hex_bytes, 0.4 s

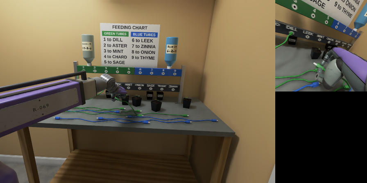R -121 316 874, -13 92 37, 59 -23 78, 0, tips 18 35 107, 20 56 103, 7 32 74, -8 28 69, -17 29 62. Base. Camera 402, 1 28 96, 100 -3 0

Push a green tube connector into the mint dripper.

7A162B854A1A92254AFFF800800800800800800800800800800800800800800800800800800
